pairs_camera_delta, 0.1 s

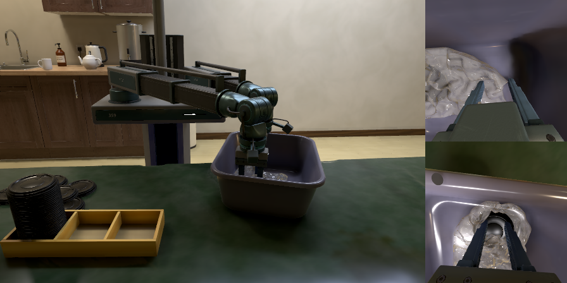R 101 148 748, 0 94 35, -98 -8 20, 34. L 150 93 900, -1 94 35, 23 -34 91, 49. Camera 426, 1 -94 -35

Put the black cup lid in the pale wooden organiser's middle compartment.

R: position x=-1 y=+0 z=+1 rotation rx=+0.1 ry=-0.1 rz=+0.0 grip=-1 | L: position x=+1 y=+1 z=+0 rotation rx=+0.0 ry=+0.0 rz=+0.1 grip=-40
